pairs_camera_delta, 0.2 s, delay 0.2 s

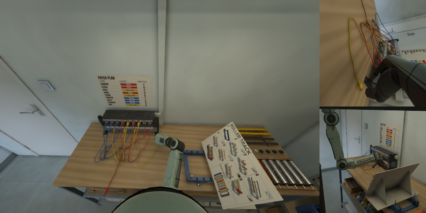R 17 274 927, 13 13 98, -98 -14 15, 17, tips 19 31 149, 20 81 150, 8 53 89, -14 48 80. Base. Head 0 41. Camera 901, 0 -75 -66

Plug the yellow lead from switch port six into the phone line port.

position x=+0 y=+4 z=+2 rotation rx=+0.1 ry=+0.1 rz=+0.0 grip=+1 thumb thumb_x=+0 thumb_y=+0 thumb_z=+0 index index_x=+0 index_y=+0 index_z=+0 middle middle_x=+0 middle_y=+0 middle_z=+0 ring ring_x=+0 ring_y=+0 ring_z=+0 | base forward=+0 left=+0 turn_left=+0.0
